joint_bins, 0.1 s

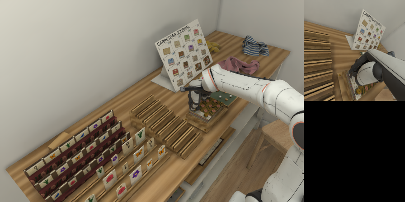R joints 29 -8 121 -26 37 17, 507 -265 886, 1 1 -100, 71 -70 0, 0, tips 31 66 173, 35 77 179, 8 63 172, -14 57 91, -31 56 82. Torso joints 326. Base. Camera 92 474 1634, 52 -56 -65, -75 -66 -3

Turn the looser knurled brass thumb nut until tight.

127 129 127 125 129 132 0 130 141 123 126 121 125 127 120 125 128 128 126 128 129 126 128 128 128 128
